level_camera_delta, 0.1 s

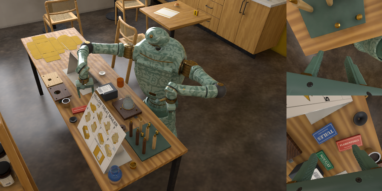R -345 1110 1289, 1 100 0, -95 1 -31, 81. L 206 1100 1107, 1 100 0, -6 0 100, 50. Base. Camera 1292, 3 65 76, 100 -4 0

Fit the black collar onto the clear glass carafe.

R457528473500514501500 L500500500 B500500500
